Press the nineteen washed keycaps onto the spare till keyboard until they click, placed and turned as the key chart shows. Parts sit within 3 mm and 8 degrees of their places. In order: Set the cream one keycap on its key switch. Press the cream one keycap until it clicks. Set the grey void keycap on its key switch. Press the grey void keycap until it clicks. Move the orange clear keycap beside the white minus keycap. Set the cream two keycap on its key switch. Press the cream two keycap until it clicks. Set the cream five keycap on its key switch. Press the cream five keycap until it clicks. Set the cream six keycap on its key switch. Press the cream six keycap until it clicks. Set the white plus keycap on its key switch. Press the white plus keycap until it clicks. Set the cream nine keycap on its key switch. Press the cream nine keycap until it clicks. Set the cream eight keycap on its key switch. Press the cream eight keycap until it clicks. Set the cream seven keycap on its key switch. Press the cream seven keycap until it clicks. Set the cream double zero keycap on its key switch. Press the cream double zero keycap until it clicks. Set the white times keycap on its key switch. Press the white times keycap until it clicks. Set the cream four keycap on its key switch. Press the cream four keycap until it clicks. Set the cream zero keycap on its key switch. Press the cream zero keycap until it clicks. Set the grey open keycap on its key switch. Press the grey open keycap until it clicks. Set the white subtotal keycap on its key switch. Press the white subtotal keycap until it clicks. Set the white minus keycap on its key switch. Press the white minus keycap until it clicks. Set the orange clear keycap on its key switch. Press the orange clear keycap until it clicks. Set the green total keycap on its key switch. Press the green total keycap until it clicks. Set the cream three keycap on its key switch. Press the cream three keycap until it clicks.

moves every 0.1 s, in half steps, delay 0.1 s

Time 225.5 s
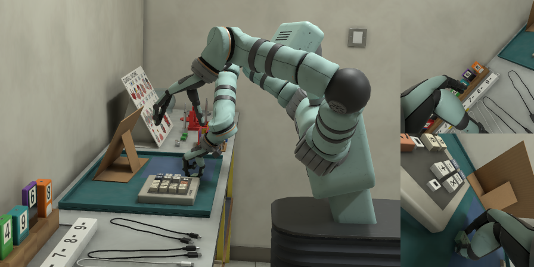C513 R499655760507597523403500526010t513522604i513553606m506537557e533560796 L491581617500600500600500491081t513510603i518411604m503410605e576555577

R502480501t500497500i500503500
R503466499t500494500i500507500m500500501
R503458499t500489500i500512500m500500502
R502456501499502502500t500487500i500514500m500500504
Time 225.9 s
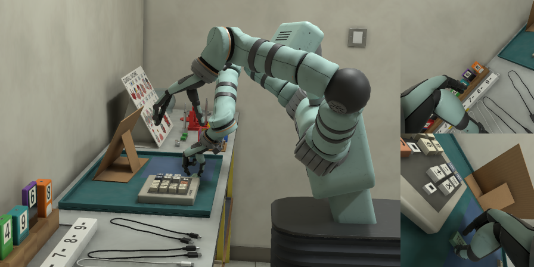C513 R499651760507597523403500526015t513520604i513557606m506537557e535558797 L491581617500600500600500491081t513510603i518411604m503410605e576555577

R502470504499512502500t500491500m499500504
R502488504496530502500
R501498506492556505500t500499500m500500502
R500498507490578505500m500500501
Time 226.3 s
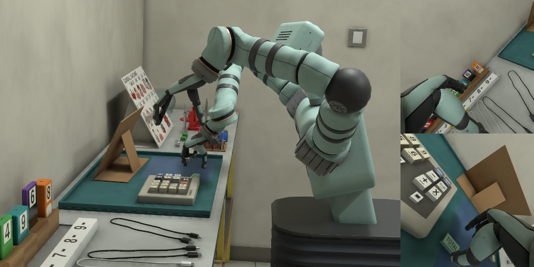C513 R500645760508598519409500542033t513508604i513570606m505536561e536555796 L492581617500600500600500491081t513510603i518411604m503410605e576555577

R502498508490590508500
R504498509491596511500
R505496510493596515500
R506496509495594516500
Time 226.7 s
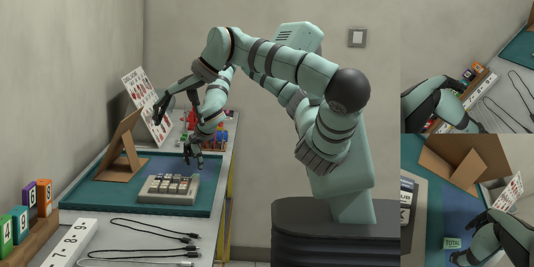C513 R500645761511599506449500586033t513508604i513571606m505536562e532558793 L491581617500600500600500491081t513510603i518411604m503410605e576555577

R506498506498588515500
R504498505500578512500
R502498504500554507500
R502498504501528503500
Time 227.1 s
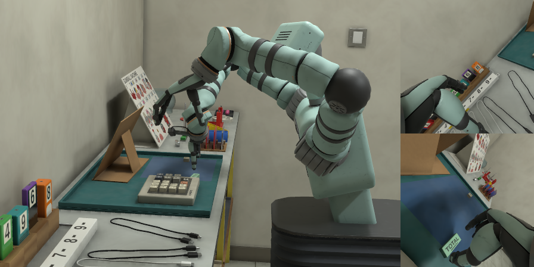C513 R500645762502600500513500599033t513508604i513571606m505536562e528562792 L491581617500600500600500491081t513510603i518411604m503410605e576555577

R503498502501510503500
hold
hold
hold
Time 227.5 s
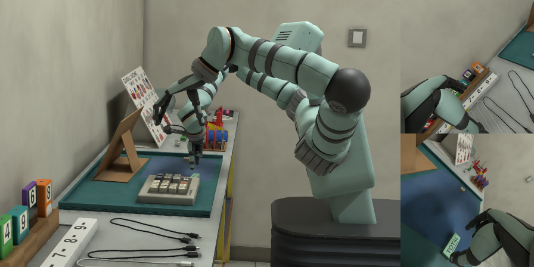C513 R500645763499600500526500597033t513508604i513571606m505536562e528563792 L491581617500600500600500491081t513510603i518411604m503410605e576555577

hold
Rt500498500i500503500m500500504
Rt500492501i501509501m499504520
Rt500486500i503515500m498524538
Rt500484499i504515499m499546538
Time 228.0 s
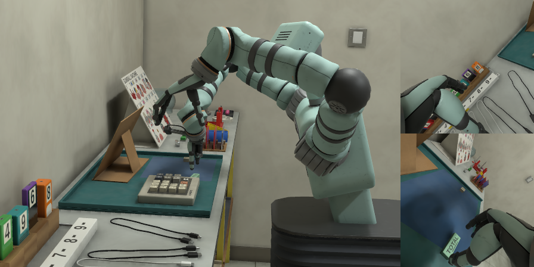C513 R500645763499600500526500597041t513503605i514577606m504537574e528563792 L491581617500600500600500491081t513510603i518411604m503410605e576555577

Ri502509498m499545524
Ri502504499m500533507
Rt500498499m500516499
Ri501501500m500508499
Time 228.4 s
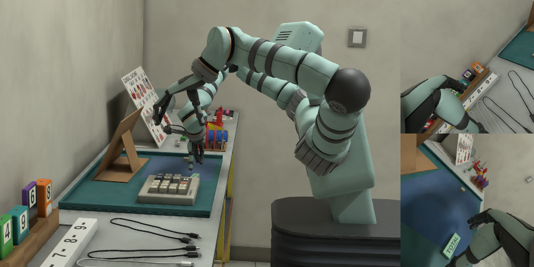C513 R500645763499600500526500597081t513490604i517588604m504585606e528563792 L491581617500600500600500491081t513510603i518411604m503410605e576555577

hold
Rm500501500
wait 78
R501510503t500507502i500498501m500498500
R501522503t500510501i500492501m500492500
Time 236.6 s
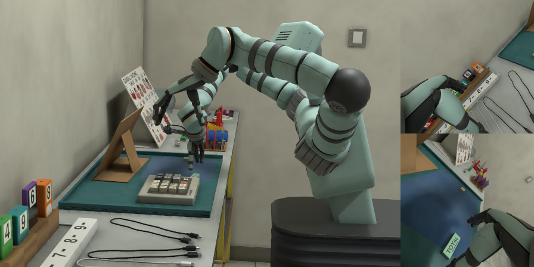C513 R500645763499600500526500597081t512490603i518589604m504590605e528563792 L491581617500600500600500491081t513510603i518411604m503410605e576555577

R501524503498500499500t500509501i500489501m500488500
R501516503t500506500i500495500m500494500
R502506501t500503500i500497500m500495500
Rt500505500m500499500
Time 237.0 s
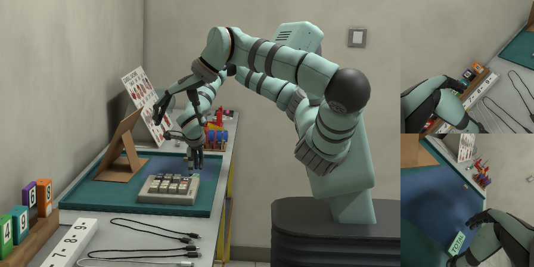C513 R500650763500600500526500597067t513500604i517579606m504580605e526567792 L491581617500600500600500491081t513510603i518411604m503410605e576555577

Rt500508500i500496500m500497500
Rt500501500i500501500m500499500
Rt500498500i500499500m500499500
hold
